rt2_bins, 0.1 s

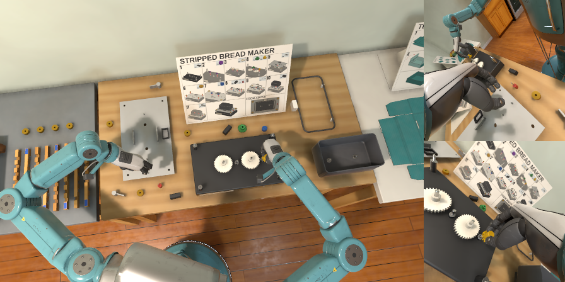R 586 -191 119, -1 0 -100, 92 38 -1, 9, tips 15 33 125, 25 58 126, 6 57 125. L 422 241 142, 0 0 -100, -14 99 0, 26, tips 15 -27 124, 24 -67 126, 7 -68 125. Base. Camera 247 -74 1195, 31 8 -95, 25 -97 0

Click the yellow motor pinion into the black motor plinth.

0 129 129 126 129 128 127 255 128 128 128 128 128 128 128 128 128 128 128 128 128 128 128 187 128 128 128 128 128 128 128 128 128 128 128 128
